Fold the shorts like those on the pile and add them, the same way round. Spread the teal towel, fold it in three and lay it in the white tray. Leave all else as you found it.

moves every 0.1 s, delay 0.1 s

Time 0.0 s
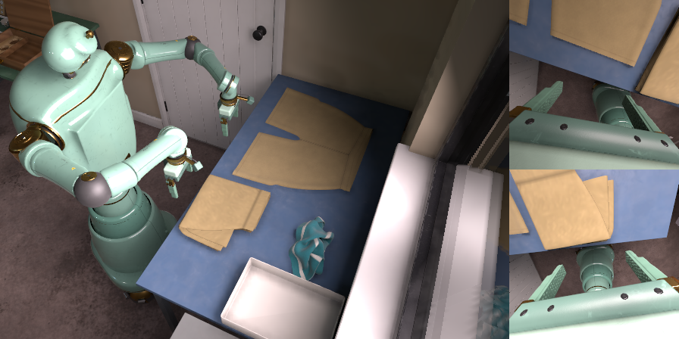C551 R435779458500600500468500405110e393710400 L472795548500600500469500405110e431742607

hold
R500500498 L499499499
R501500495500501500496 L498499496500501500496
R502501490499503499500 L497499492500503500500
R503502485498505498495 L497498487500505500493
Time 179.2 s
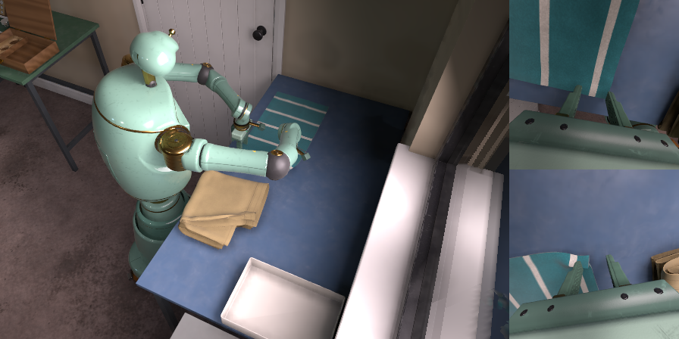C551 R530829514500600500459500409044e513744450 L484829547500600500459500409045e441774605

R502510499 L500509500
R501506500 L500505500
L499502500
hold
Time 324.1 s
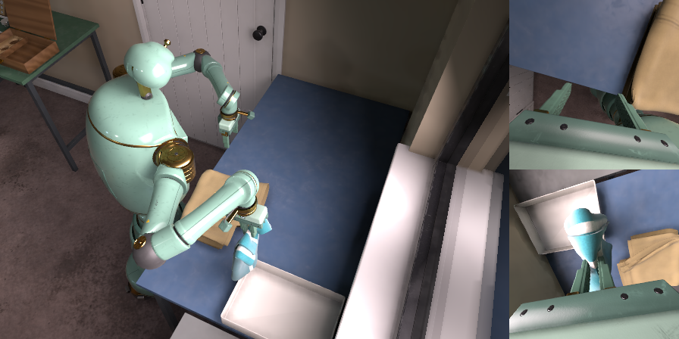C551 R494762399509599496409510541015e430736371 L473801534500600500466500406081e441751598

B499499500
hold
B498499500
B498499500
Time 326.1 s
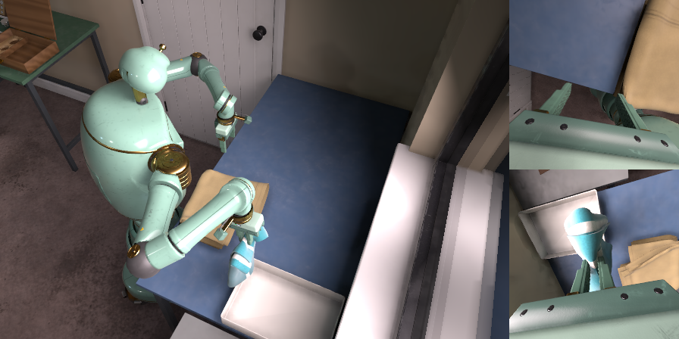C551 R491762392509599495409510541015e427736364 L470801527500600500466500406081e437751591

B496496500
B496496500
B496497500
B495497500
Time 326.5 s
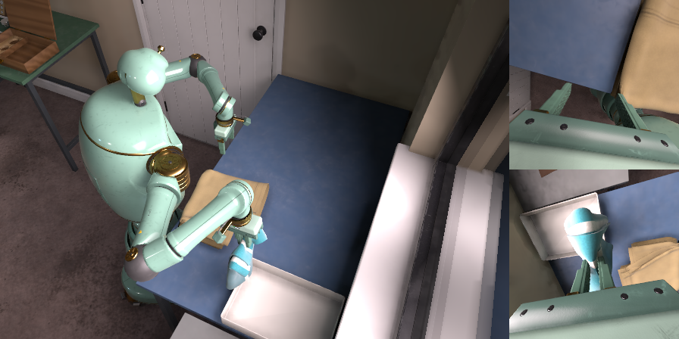C551 R490762390509599495409510541015e426736362 L469801525500600500466500406081e437751589

B495497500
B496497500
B497497500
B496497500
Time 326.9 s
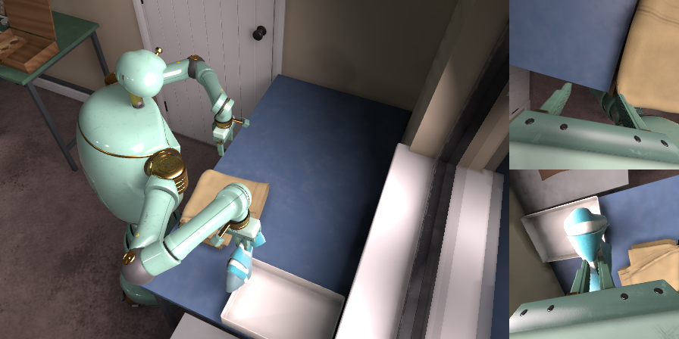C551 R489762388509599495409510541015e425736360 L468801522500600500466500406081e436751587

B496497500
B497498500
B497498500
B497498500
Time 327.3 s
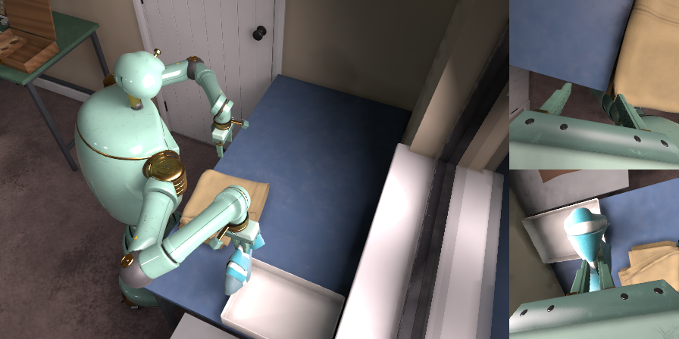C551 R488762386509599495409510541015e424736358 L467801521500600500466500406081e435751585

B497498500
B497498500
B497498500
B498498500
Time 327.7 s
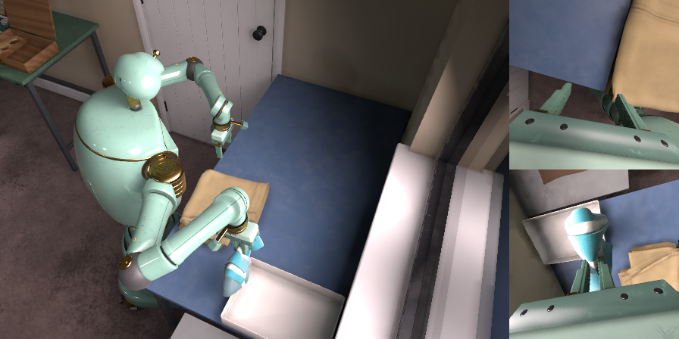C551 R488762385509599495409510541015e424736356 L466801519500600500466500406081e434751584

B498498500
hold
B499499500
hold
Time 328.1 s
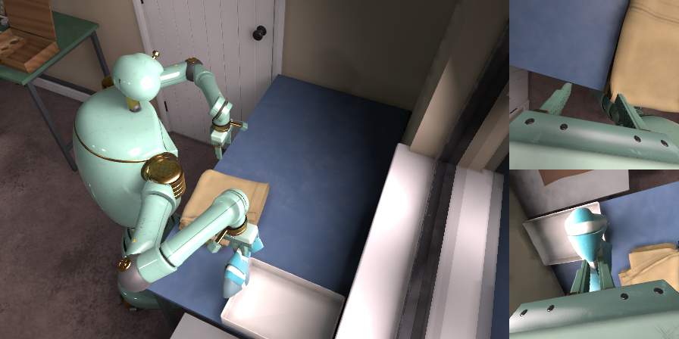C551 R487762383509599495409510541015e423736355 L466801518500600500466500406081e434751583

hold
hold
hold
hold
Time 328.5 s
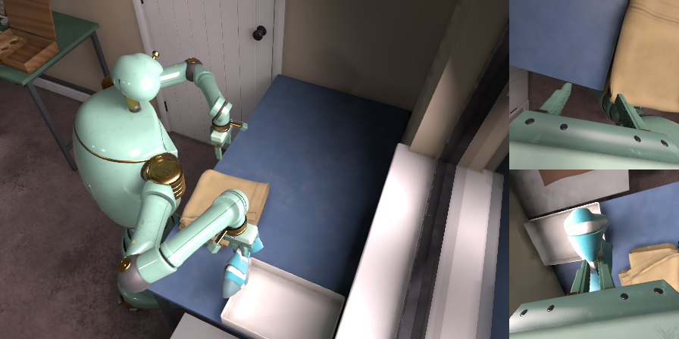C551 R487762383509599495409510541015e423736355 L466801518500600500466500406081e434751582

hold
hold
hold
hold
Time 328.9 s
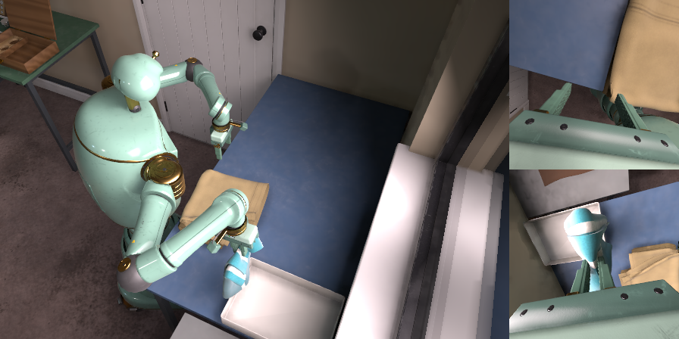C551 R487762383509599495409510541015e423736355 L466801518500600500466500406081e434751583

hold
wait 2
R498499501
R497500501
R495500502500500500500
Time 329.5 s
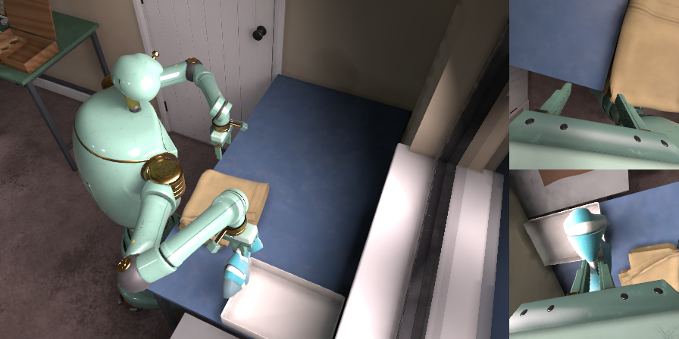C551 R487762384509599495409510541015e423736355 L466801518500600500466500406081e434751583

R493500503501500501500
R491500504501500502500
R490501505
R488503506501500502500
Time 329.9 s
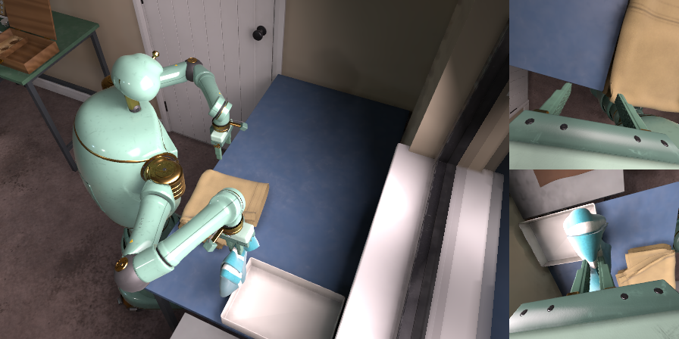C551 R484762385507600496409508541015e422736355 L466801518500600500466500406081e434751583

R488504506502500502500
R490506505502500503500
R492508504501500503500
R495511502501500502500
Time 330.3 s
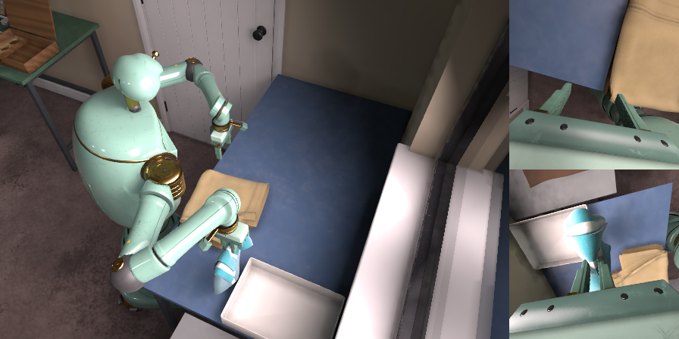C551 R479765387504600498409504541015e419737356 L466801518500600500466500406081e434751583

R497514501501500502500
R498517501e499511500
R498518500501499501500e497514500
R499516500501499501500
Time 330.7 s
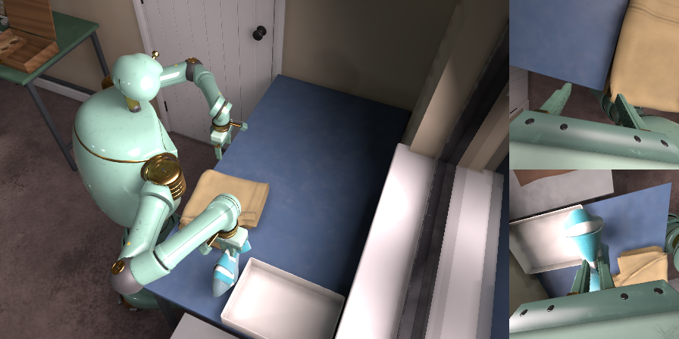C551 R478772388501600499409502541015e418740356 L466801518500600500466500406081e434751583

R500513500500500501500
R503510499
R507507496
R512505494
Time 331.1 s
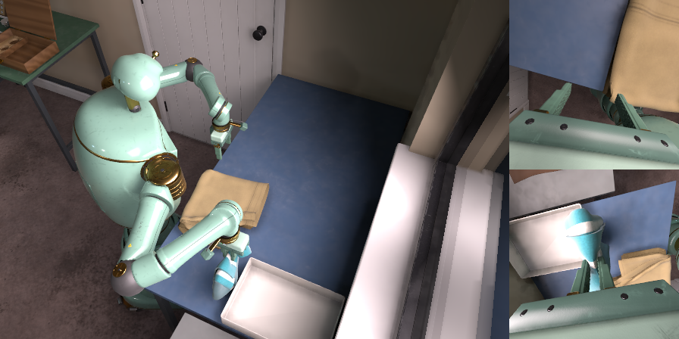C551 R479777387500600500409500541015e417743356 L466801518500600500466500406081e434751583

R516505493
R517505492
R518504491500500500500
R517505492
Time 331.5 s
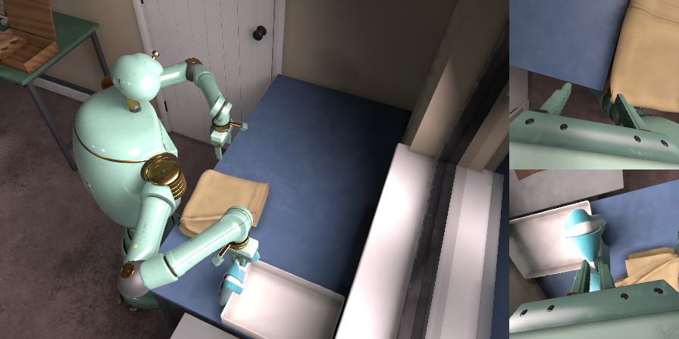C551 R486780384500600500409500541015e422743355 L466801518500600500466500406081e434751583

R515506493e512504499
R514506494
R514506493
R514506493
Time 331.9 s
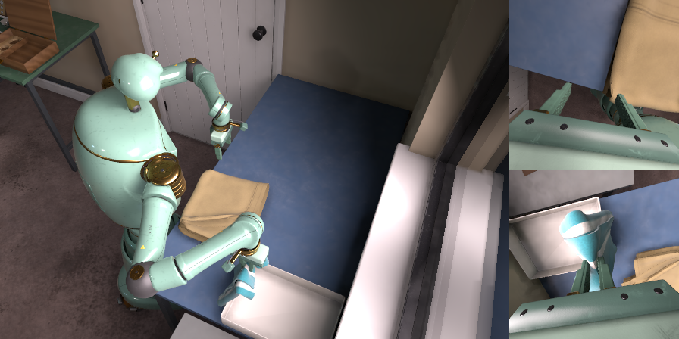C551 R493783381500600500409500541015e427744355 L466801518500600500466500406081e434751582

R514506494
R513507494
R513507493
R513507494
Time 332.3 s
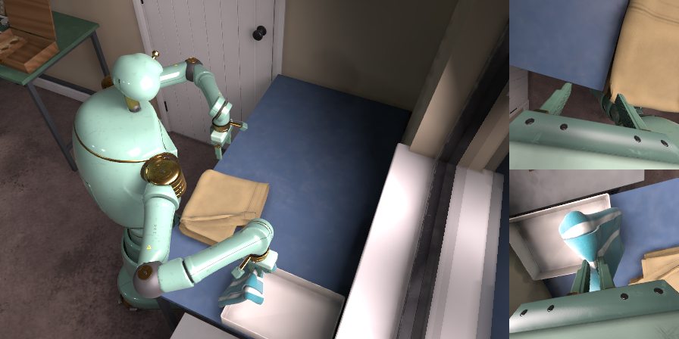C551 R499786378500600500409500541015e432744355 L466801518500600500466500406081e434751582

R513508494
R512508494
R511508495e510505501
R511509495
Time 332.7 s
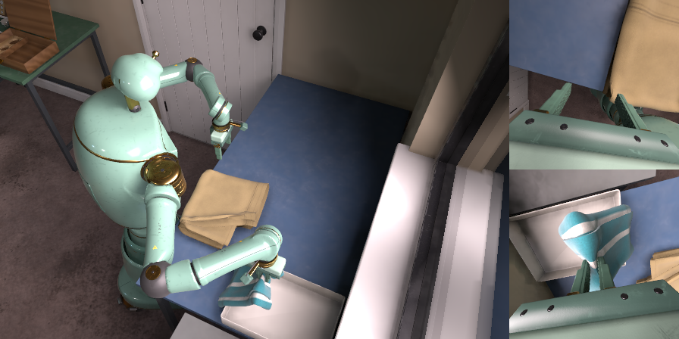C551 R505790375500600500409500541015e436744355 L466801518500600500466500406081e434751582

R512510495
R511510494
R511510495
R509510496
